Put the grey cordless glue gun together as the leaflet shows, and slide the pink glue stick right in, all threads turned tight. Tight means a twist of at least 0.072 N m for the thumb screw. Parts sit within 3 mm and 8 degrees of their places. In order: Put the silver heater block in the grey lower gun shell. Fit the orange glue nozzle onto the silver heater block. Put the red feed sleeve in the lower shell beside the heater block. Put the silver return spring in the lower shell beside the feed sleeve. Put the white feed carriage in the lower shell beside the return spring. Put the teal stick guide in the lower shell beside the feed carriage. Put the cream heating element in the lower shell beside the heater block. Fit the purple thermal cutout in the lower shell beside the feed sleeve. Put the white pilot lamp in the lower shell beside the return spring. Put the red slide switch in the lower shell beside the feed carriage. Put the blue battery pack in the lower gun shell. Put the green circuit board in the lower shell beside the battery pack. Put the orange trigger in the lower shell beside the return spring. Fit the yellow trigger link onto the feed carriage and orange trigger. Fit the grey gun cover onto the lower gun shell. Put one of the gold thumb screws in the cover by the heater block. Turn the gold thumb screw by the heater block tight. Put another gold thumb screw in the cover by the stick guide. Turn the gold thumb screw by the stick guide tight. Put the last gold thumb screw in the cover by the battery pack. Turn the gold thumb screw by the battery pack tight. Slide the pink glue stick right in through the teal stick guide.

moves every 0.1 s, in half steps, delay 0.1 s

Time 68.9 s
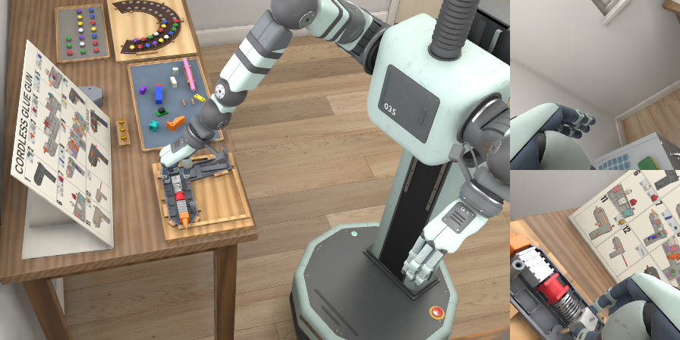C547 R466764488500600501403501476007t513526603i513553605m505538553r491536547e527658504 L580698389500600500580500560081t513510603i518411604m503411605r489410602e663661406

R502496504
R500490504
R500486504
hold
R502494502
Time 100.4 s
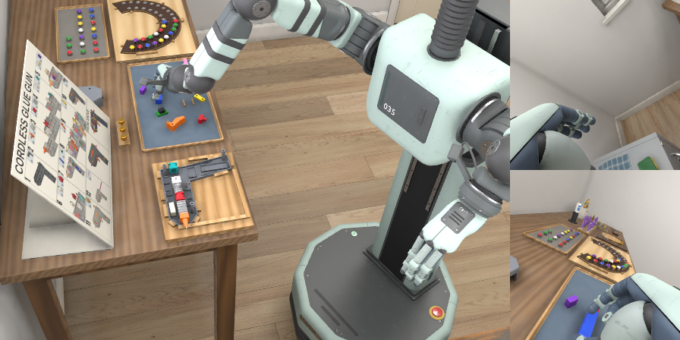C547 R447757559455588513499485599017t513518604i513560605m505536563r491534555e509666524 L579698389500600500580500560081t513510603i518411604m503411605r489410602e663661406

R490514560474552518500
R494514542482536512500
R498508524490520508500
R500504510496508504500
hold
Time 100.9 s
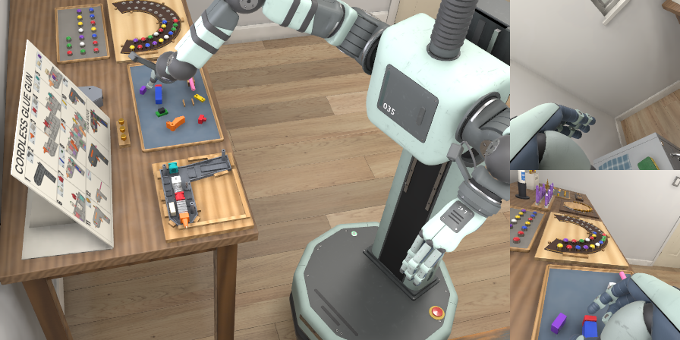C547 R444760570450585515533502594017t513518604i513560605m505536563r491534555e504670535 L579698390500600500580500560081t513510603i518411604m503411605r489410602e663661406

R502498500500500500500
R502498500
hold
R498502506500498500500
R492506510500496500500
R484518516500494500500
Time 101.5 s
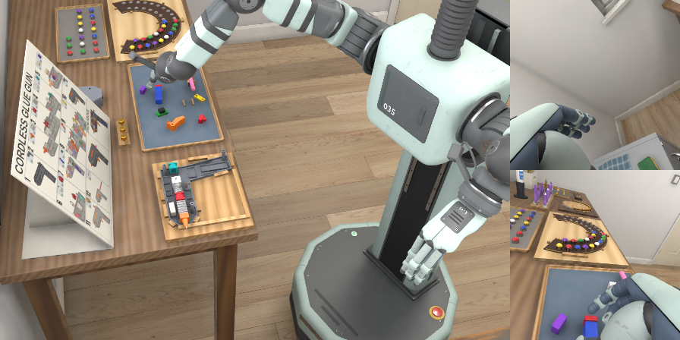C547 R444760571450585515533503594017t513518604i513560605m505536563r491534555e504670536 L579698390500600500580500560081t513510603i518411604m503411605r489410602e663661406

R478528518500494500500
R476536516
R478536510
R484528504
R492516502
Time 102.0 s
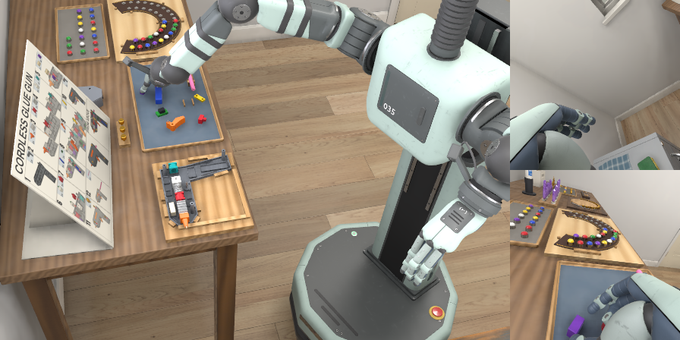C547 R438767574449585514530502595017t513518604i513560605m505536563r491534555e501678537 L579698390500600500580500560081t513510603i518411604m503411605r489410602e663661406

hold
hold
Rt500501500
Rt500504500i500497500
Rt500508500i500493500
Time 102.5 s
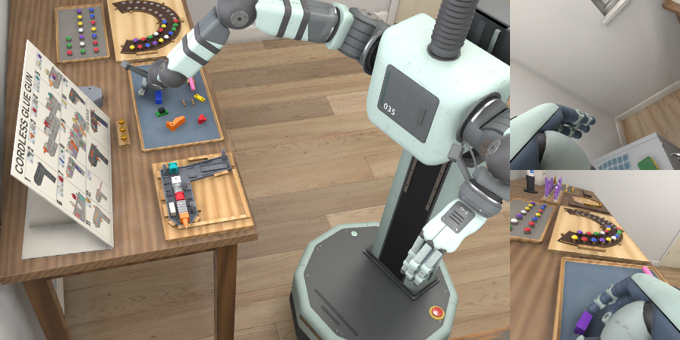C547 R437769574450585514530502595017t513519604i513560605m505536563r491534555e500680536 L579698390500600500580500560081t513510603i518411604m503411605r489410602e663661406

Rt500510500i500491500
Rt500503500i500497500m500500499
Rt501508498i501492498m500500498r500500498
Rt501514495i502486495m500500497
Rt501512496i502488496m500500497r500500497
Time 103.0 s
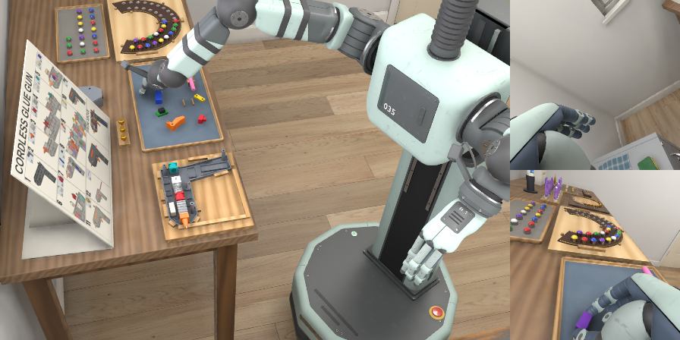C547 R437769574450585514530502595007t513525604i513554605m505536561r491534554e500680536 L579698390500600500580500560081t513510603i518411604m503411605r489410602e663661406

Rt501511497m500500497
Rm500500497r500500498
Ri501489497r500500498
Rm500500497r500500498
hold
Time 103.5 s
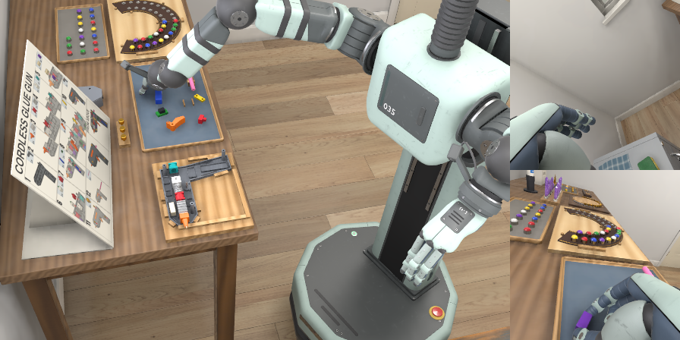C547 R437769574449585513530502595007t513526604i513553605m505536557r491534551e500680536 L579698390500600500580500560081t513510603i518411604m503411605r489410602e663661406

Rm500500498r500501498
Rt500506498i501493498m500500498r500501498
Rm500501498
R502492500r500501498
R502484502
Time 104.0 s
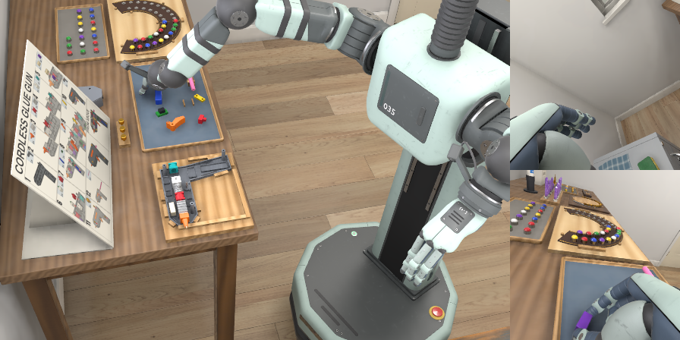C547 R437769574449585513530502595008t512525604i513553605m505537553r491535548e500680536 L579698390500600500580500560081t513510603i518411604m503411605r489410602e663661406

R500462502
R502444500
R508442484500498500500e518456488
R516456466500494500500e520460476
R526476438500490498500e520468466
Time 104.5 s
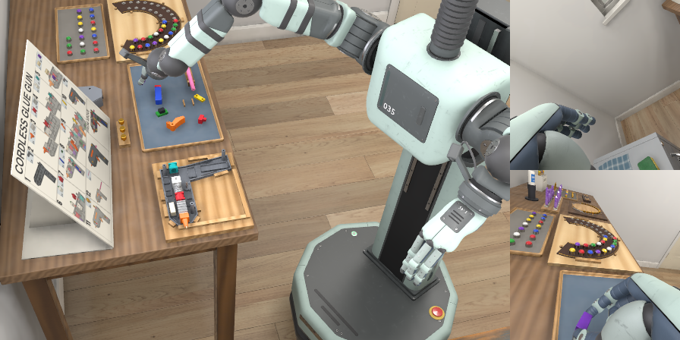C547 R438759572449585513529503596008t512525604i513553605m505537553r491536547e502673536 L579698390500600500580500560081t513510603i518411604m503411605r489410602e663661406

R535490416500486498500
R539496404500484498500
R541498404500484498500
R541500402500484498500
R543500402500484500500
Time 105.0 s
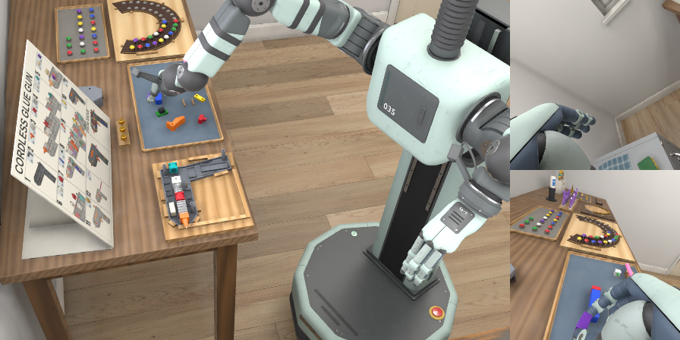C547 R447757549449586506516502599008t512525604i513553605m505537553r491536547e508665527 L579698389500600500580500560081t513510603i518411604m503411605r489410602e663661406

R543500402500484500500
R541500402500484500500
R541500402498484498500
R541500402498484498500
R541498404500484500500
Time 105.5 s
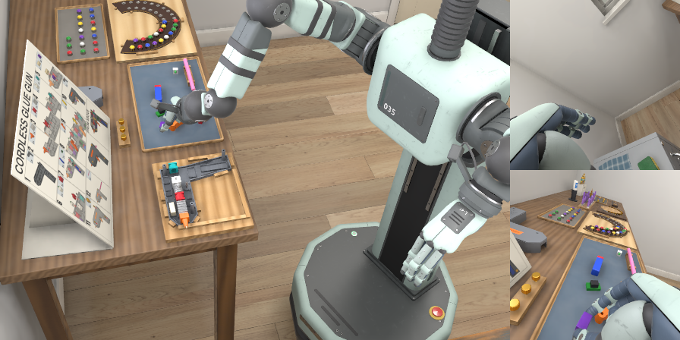C547 R457757523449586499501502600008t512525604i513553605m505537553r491536547e516663513 L579699389500600500580500560081t513510603i518411604m503411605r489410602e663661406

R543500404500484502500
R541500402498484500500
R541500402498484500500
R541500404500484502500
R541502404500484502500
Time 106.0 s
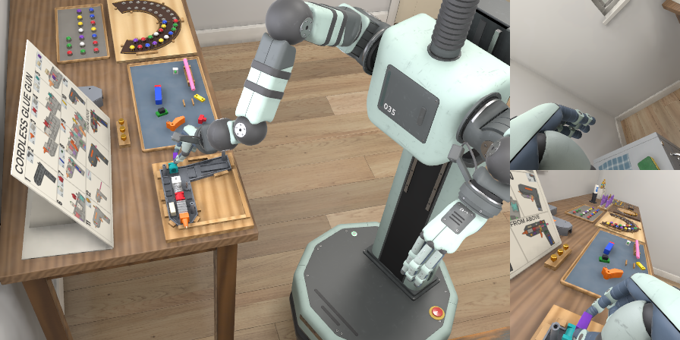C547 R467757497449586491487502599008t512525604i513553605m505537553r491536547e525664501 L579699389500600500580500560081t513510603i518411604m503411605r489410602e663661406

R539506406498484502500e528526458
R537510414498484502500e510534470
R526510438e502532480
R516508466500494500500
R506502488
